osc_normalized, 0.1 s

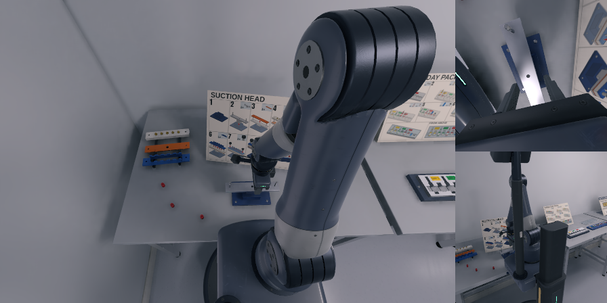R 308 35 87, 0 0 -100, 100 -1 0, 54. Base. Head -2 56. Camera 12 151 744, 56 -2 -83, -3 -100 0

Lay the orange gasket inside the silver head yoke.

[0.071, 0.108, 0.030, -0.001, -0.002, 0.014, 0.03, 0.000, 0.000, 0.000, 0.000, 0.000]
